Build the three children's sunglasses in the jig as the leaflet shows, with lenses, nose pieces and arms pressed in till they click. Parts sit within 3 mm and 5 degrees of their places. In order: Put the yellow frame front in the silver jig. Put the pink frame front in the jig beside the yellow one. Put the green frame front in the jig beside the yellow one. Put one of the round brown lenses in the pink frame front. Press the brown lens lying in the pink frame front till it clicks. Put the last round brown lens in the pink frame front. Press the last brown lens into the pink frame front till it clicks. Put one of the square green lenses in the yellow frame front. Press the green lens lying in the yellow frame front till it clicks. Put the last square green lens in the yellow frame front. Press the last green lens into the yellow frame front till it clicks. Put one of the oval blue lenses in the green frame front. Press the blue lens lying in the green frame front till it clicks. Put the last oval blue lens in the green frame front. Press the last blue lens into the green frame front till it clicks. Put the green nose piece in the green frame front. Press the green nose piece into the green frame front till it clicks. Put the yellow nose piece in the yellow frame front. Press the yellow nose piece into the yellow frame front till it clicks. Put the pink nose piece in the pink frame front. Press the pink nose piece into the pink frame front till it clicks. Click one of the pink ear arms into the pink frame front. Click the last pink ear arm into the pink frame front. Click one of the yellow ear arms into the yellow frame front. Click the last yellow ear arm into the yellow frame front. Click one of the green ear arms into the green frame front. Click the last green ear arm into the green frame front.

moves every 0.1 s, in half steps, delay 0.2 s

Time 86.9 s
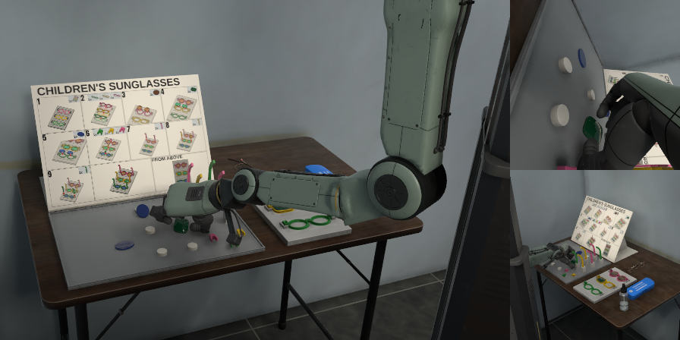C525 R469678542485580558402480502023t522526628i522586630m508553590r487548580e568603459

Rt500500501
hold
Rt500503501i500496501
Rt501504501
Rt501504500i501495500
Rt501503500i501494500
Rt501502500
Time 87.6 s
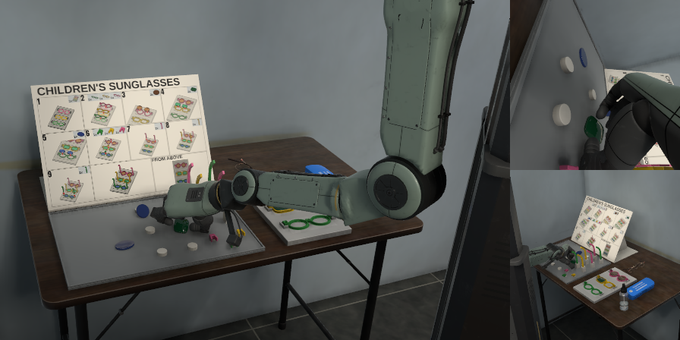C525 R470678542485580558402480502019t521529629i523583631m508553590r487548580e568603459

Rt501502500i501495500
Rt501499500i500499499r500500499
Rt500501499i500497498m500500498r500501497
Rt501504498i501495497m500499496r500500496
R500500500r500500496
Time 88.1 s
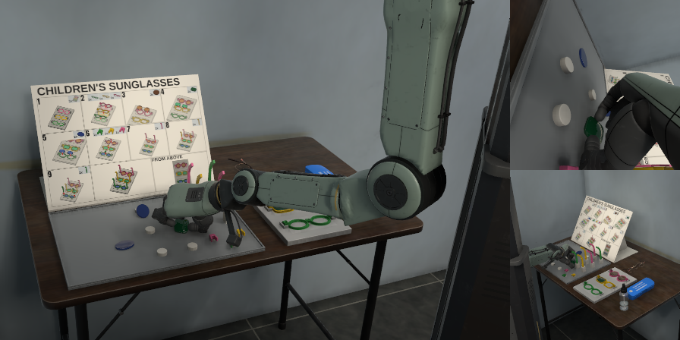C525 R469678542485580558402480502015t522531628i523578631m508553590r487548580e568603459

R500494500t501505499i501493498m500500496r500500497
R500488500m500500496r500500497
R494482497t499502499i500495499m500500496r500500497
R487478494i500496498m500500496r500501497
R481478491t499501498i501496498
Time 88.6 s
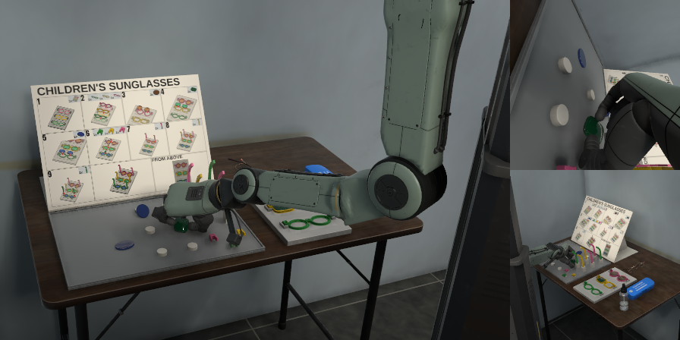C525 R469677542485580558402480503014t523532629i523578631m508552583r487548574e568603459

R477480489m500501498r500502499
R483488492m500501500
hold
hold
R500484500
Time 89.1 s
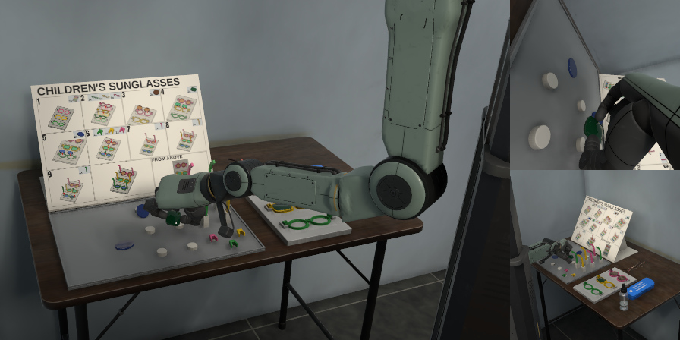C525 R465672540485580559402480503015t522532629i523578631m508553580r487550571e568603459

R500466498
R500444498
R502426502
R504406515498506498500t500502499
R508400529496516497500t500503499
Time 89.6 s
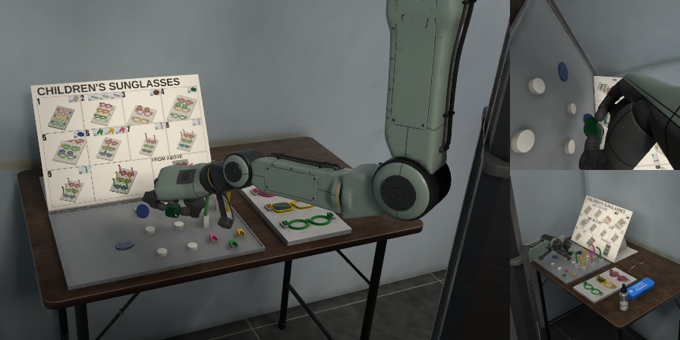C525 R465663540485580558402480502015t522532628i523578631m508553580r487551571e571603458

R520426559491534495500i501495498m500500498r500500499
R535458586487550494500t500504498i501494497m500500497r500501498
R547484599485558494500t500505498i501493497r500501497
R556502603485560494500m500501498
R569512596484560496500m500501498
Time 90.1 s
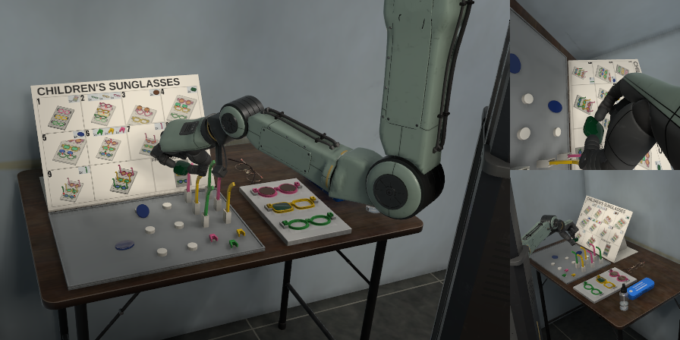C525 R470644551500584554405483526015t522532629i524578631m508553579r487551570e566603461

R581514586484558498500r500500499
R591516573486554500500
R601516560488550500500
R609516543490542501500
R614516526492536501500
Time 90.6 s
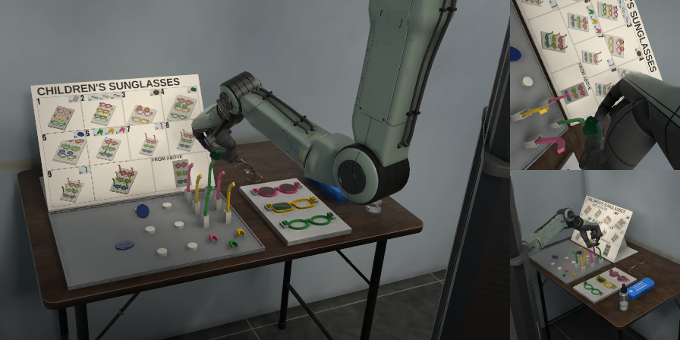C525 R492647575526591532432493573015t522532629i523578631m508554576r487552568e555604471

R618518510494530499500
R617518498496524499500
R613530485496516499500
R604544476498510500500
R582566477498508500500
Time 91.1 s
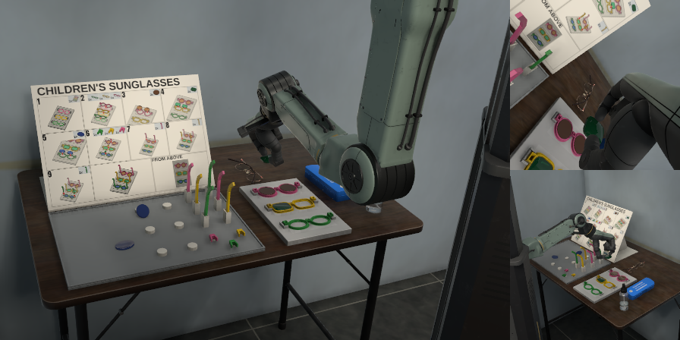C525 R526652579531594515460499592015t522532629i523578631m508554576r487552568e559604465

R555584483
R530578490
R509560495
R500536500
R500516500
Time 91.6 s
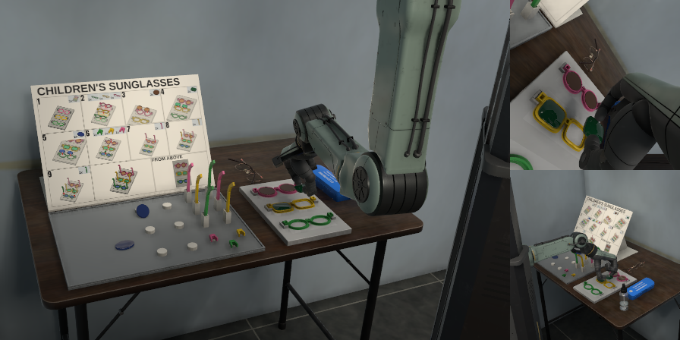C525 R542669575532594512464501593015t522532629i523578631m508554576r487552568e561603459

R500506500t499504497i501494498
Rt499502498i500496499
Rm500499502r500499501
Rm500499503r500499503
Rm500499504
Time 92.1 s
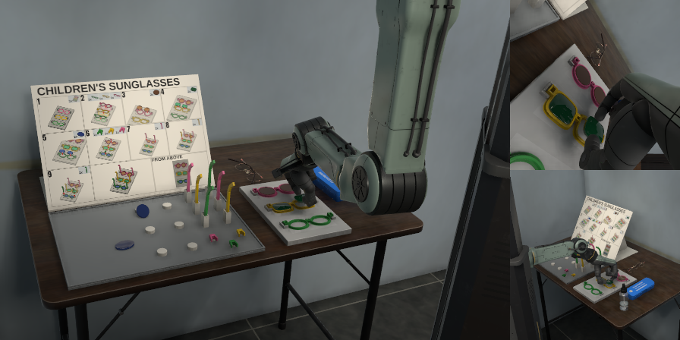C525 R542674575532594512464500593015t522532629i523579631m508554576r487552568e561604460

R500506498502502500500t500501499
R502514498502504500500
R502514500500504500500
R500508502
R500504500
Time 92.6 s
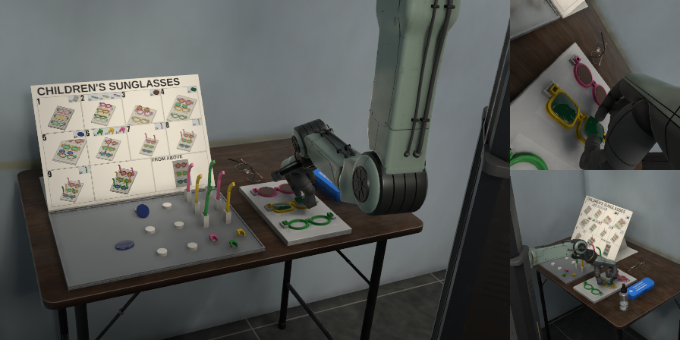C525 R542676575532594512465500594014t522532629i523579632m508553580r487551571e561604459

Rr500499501
Rt499503498i501495498
Rm500500499r500500499
hold
R500502498t500501499i500498499r500500499
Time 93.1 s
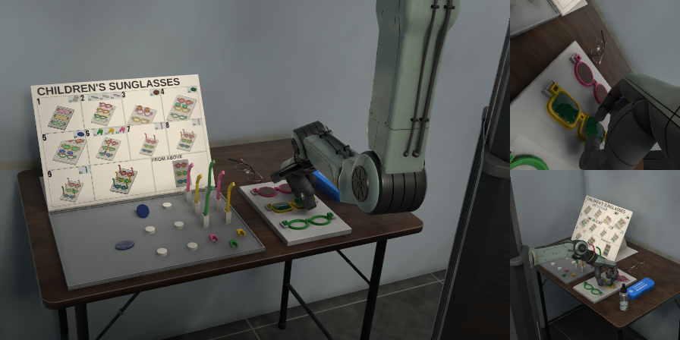C525 R542676575532594512466500594015t522532629i523578631m508553580r487550571e561604460

R500500500500500500500t500499500i500500501m500500501r500500501
Ri500501500m500500501
R500500500t500498500r500500501
Ri499502500
Rt500497500i499504500
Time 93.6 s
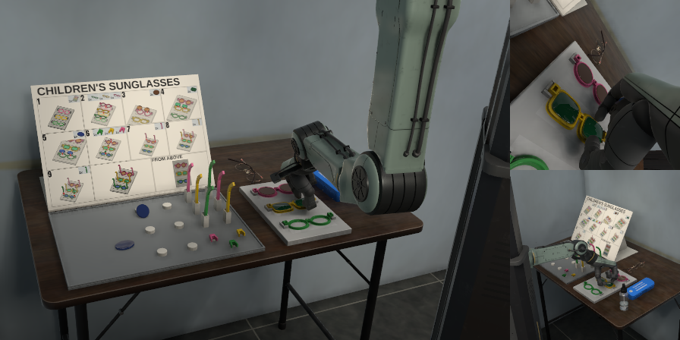C525 R542676575532594512466499594016t522531629i523579631m508553580r487550571e561604460

Rt500494500i499509500m500500502r500499502
Ri499510499m500499506r500499505
Rt500497500i499505499m500500507r500499506
R500498500i500500499m500500506r500499505
R499494504499500510500i500498500m500500504r500500504
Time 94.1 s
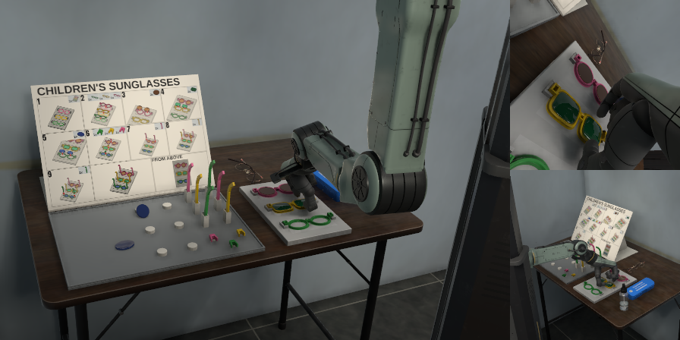C525 R542676575532594512466500594026t522525629i522588630m508552584r487549575e561604460

R501488510497500524500r500500502
R499488520495498536500
R496496530493498539500
R495504534493500537500
R497512524496500526500r500500501
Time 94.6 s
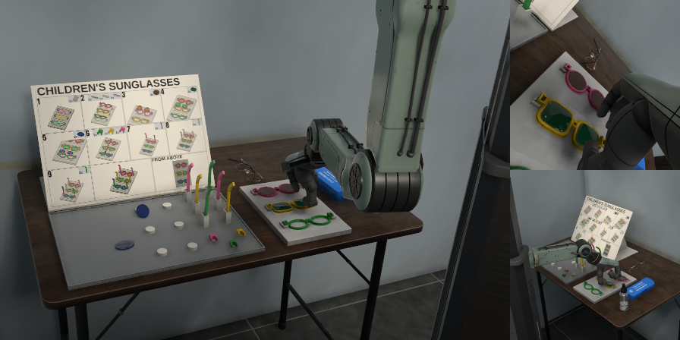C525 R541675578513599509466496594026t522525629i522587630m508552589r487549579e560604461

R499518508
R498522500
R498524498
R498524498t501500501
hold
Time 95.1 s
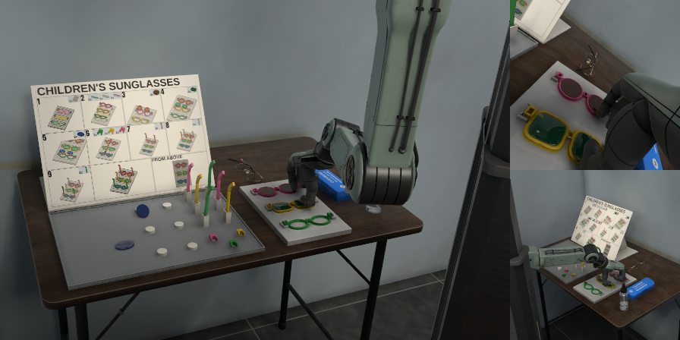C525 R540677582498600507467493594025t521526627i522587630m508552589r487549580e559604468

R498520502t501499503
hold
R498516502i500499500
R500490500t500499502
R500458500500500500500t500502501i500496499m500500498r500500498
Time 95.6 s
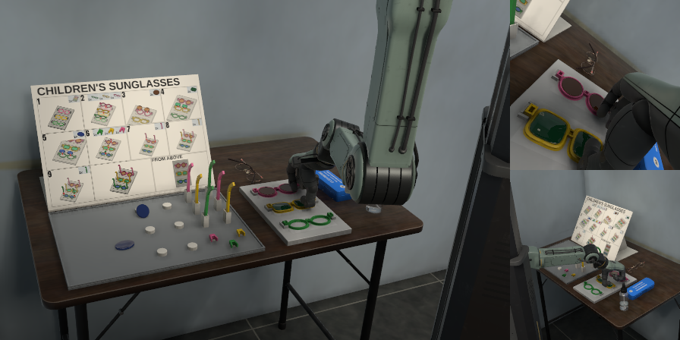C525 R540678581498600506467494594024t522526627i522587630m508552589r487549580e559604468

R494420499500504500500t500501500i500499500m500500501r500500499
R485400494500508502500i500501500m500500501r500499500
R460412486497514504500r500500501
R436434483495524507500
R422454481493530509500
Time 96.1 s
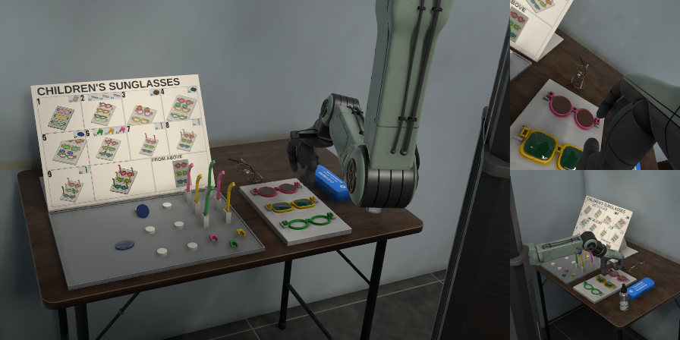C525 R538660581497600506471494595023t522527628i522586630m508552590r487548579e559604465

R418472479493530509500
R416486476494530511500
R414490476494532511500
R413492476494534511500
R411492475496534514500
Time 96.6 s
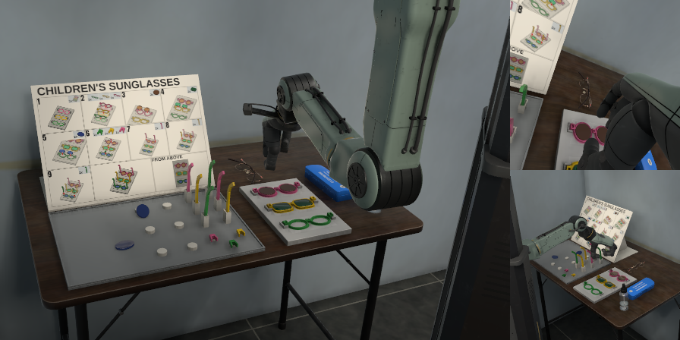C525 R513651574489599502502498600023t522527628i522586630m508552590r487549580e560604465

R407494475496536516500
R401492472498536516500
R397492470498538514500
R393492469498540516500
R387492468500542516500
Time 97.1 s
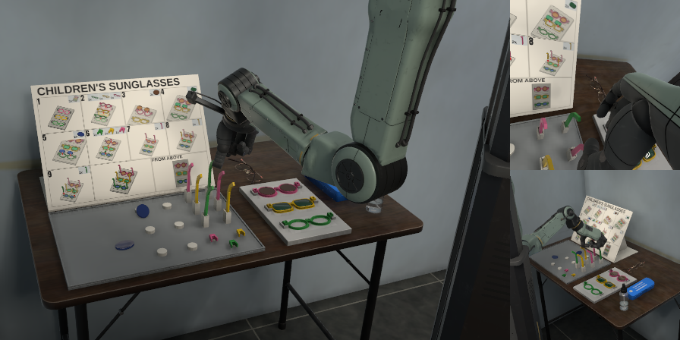C525 R486649567478597506537503593023t522527628i522586630m508552590r487549580e552603473

R386494466502542516500
R388498466502542516500
R399516470502538514500
R413536474502532512500
R434556479503524510500
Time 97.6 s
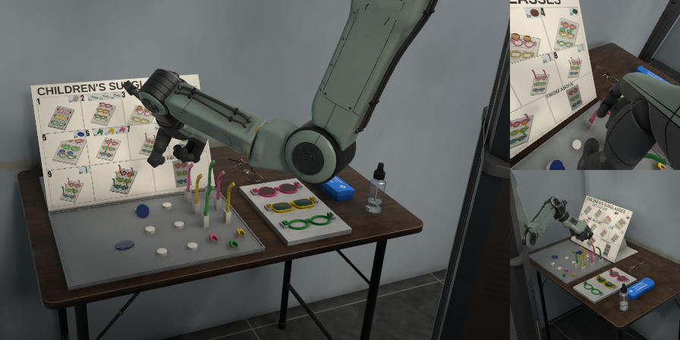C525 R458648559469593519567508574023t522527628i522586630m508552590r487549580e535600481

R461580489501514506500
R484592496499506504500
R498578500
R502554500
R502530500
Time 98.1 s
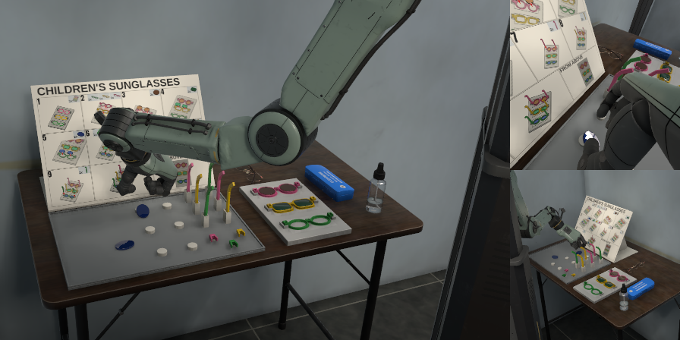C525 R445669556467591526578511562023t522527628i522586630m508552590r487549580e518594485

R502512500
R502504500
hold
hold
R500518500502498502500
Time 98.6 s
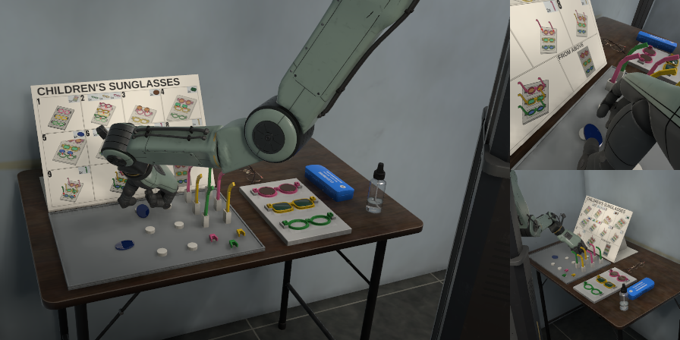C525 R445673556467591525577511562023t522527628i522586630m508552590r487549580e518593485

R502536500504496503500
R502532498502496502500
R500518498
R502508500500500500500
hold
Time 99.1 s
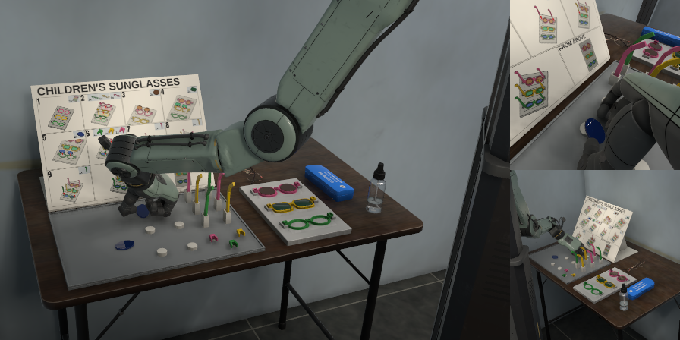C525 R445679556464590526576512564023t522527628i522586630m508552590r487549580e517593486

hold
Rt500501501i500499501
Rt500505500i500496500
hold
R500502500i500495500
Rt500502500i500496500
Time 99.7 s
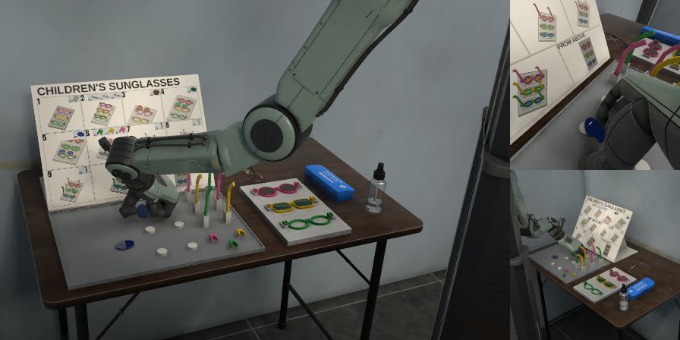C525 R446679556465590526576511564019t522529629i523583630m508552590r487549580e517593486

Ri500496500
Rt500497500i500500501
Rt500500499i500498499m500500499r500500499
Rt501502498i501496498m500500496r500500496
Rt501506499i501494498
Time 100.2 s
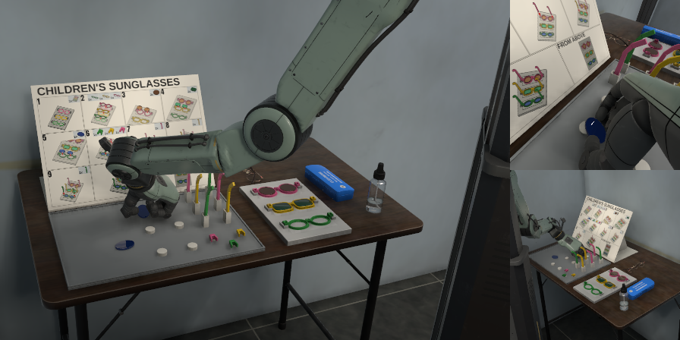C525 R446680556465590526576511564016t522530628i523579631m508552590r487549580e517593486

R500498500m500500496r500500496
R500492500i501494499m500500496r500500497
R500488500t500506498m500500496r500500497
R500490500t500507497i501494498m500500496r500500497
Rm500500496r500501497
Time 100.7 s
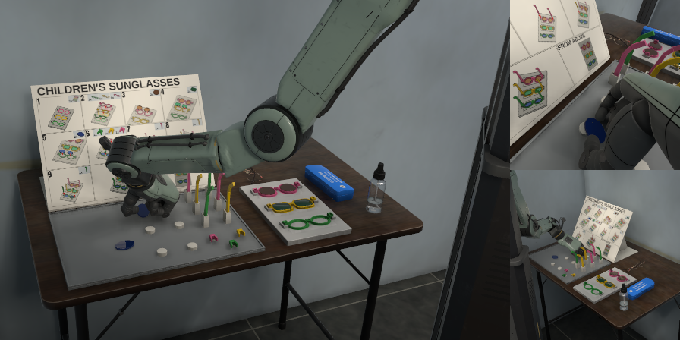C525 R446678556464590526576511564014t522532629i524577630m508552584r487549574e517593486

hold
Rm500500496r500501497
R500496500
R500484500
R500468500m500502499r500501498
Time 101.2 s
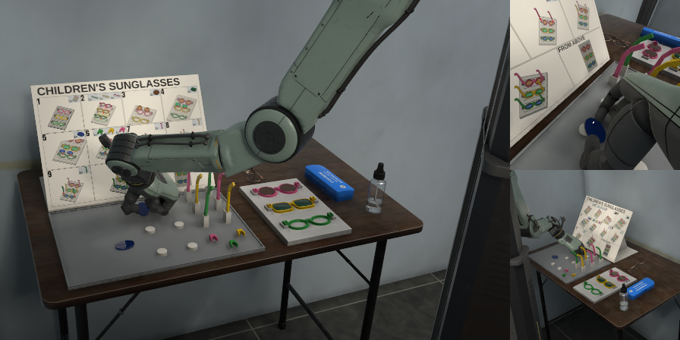C525 R446677556465590526576511564014t522532629i524578630m508552577r487550569e518593485

R500444500
R502426500
R510416501500494498500
R518414501499488496500
R532426500497482495500
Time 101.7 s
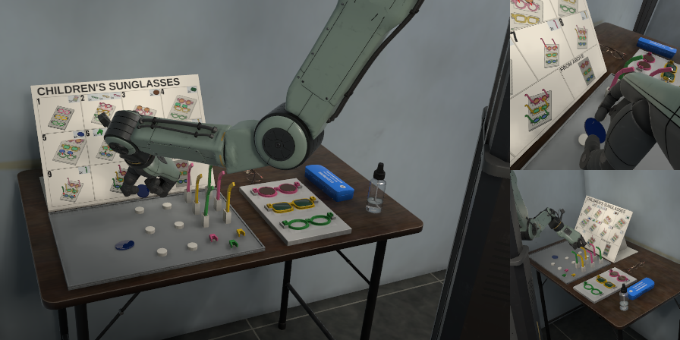C525 R446661556465590525575511566015t522532629i524578630m508554576r487551567e524596483

R555448500497470494500
R571464500497462492500
R579476497495456489500
R585488498498452488500
R589498498498450488500
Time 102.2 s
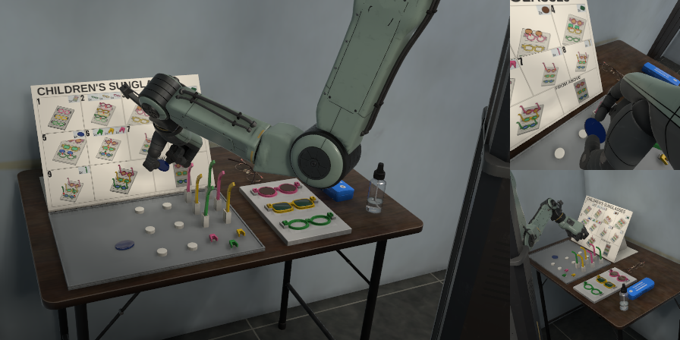C525 R462647555465593511553510584015t522532629i524578630m508554576r487551567e542602477

R587500496500452488500
R583500495502454488500
R579500495502454488500
R577500497502456488500
R573502496504458488500
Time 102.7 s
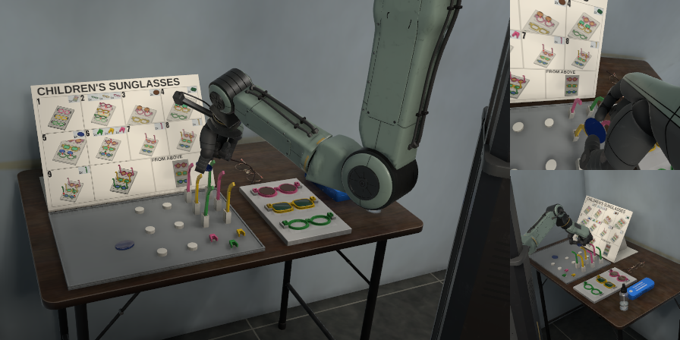C525 R483646553474596497515507599015t522532630i524578630m508554576r487551567e559604467

R571502496503460490500
R569500496505462491500
R569500496505462491500
R569502496505460491500
R567502495505462491500
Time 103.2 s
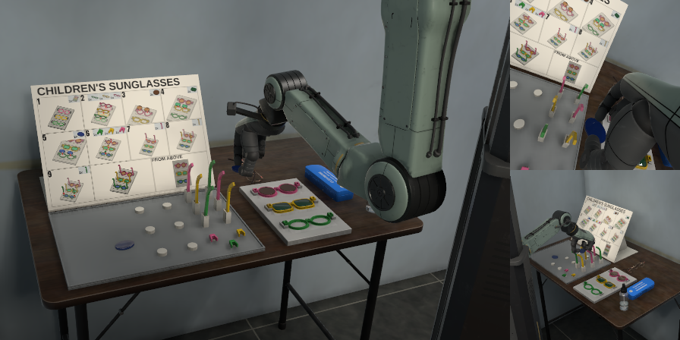C525 R506647551486599492473504596015t522532630i524578630m508554576r487551567e566603453

R566504493507462491500
R565506495507462491500
R567510495507462491500
R565526495507464493500
R563544495507464493500
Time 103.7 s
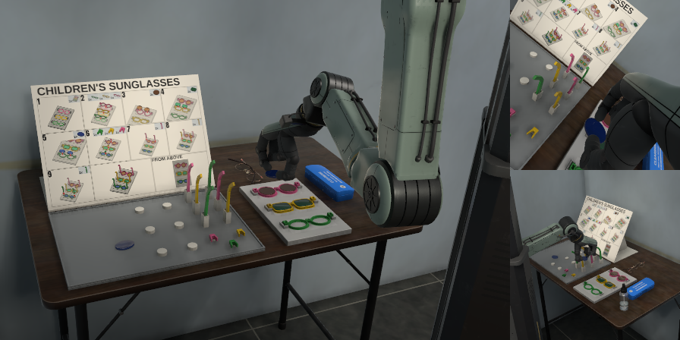C525 R525648550496600496440501580015t522532630i524578630m508554576r487551567e562602447

R555562494505468495500t502507496i500494498r500501500
R535582497503480496500
R516592498503492496500
R506576499
R502552500
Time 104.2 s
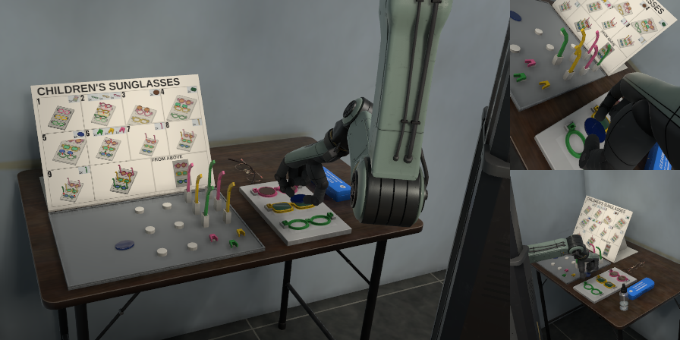C525 R537664549500600500423500564015t523533629i523579631m508554576r487552567e558602448

R500528500
R498512500500500500500
hold
R500500500
hold
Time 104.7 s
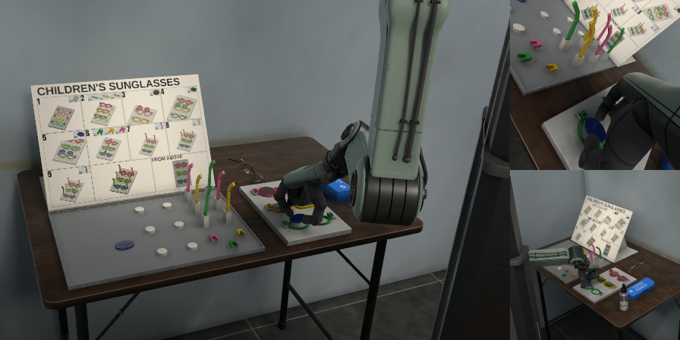C525 R537675549500600500423500564015t523533629i523579631m508554576r487552567e558602449

hold
R502510500500508500500
R502518498500514500500
R502514498500510500500
R500508498
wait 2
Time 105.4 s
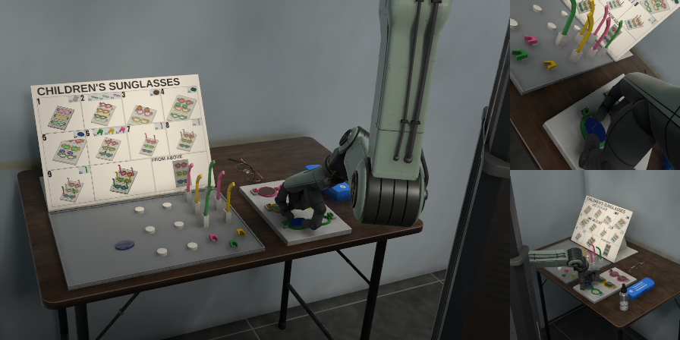C525 R537677549500600500428500569015t523533629i523579631m508554576r487552567e558602448

R500502500t500504498i501495499
R500500500t500502499i500498499
Rt500499500i500501500
hold
Rt500498500i500501500
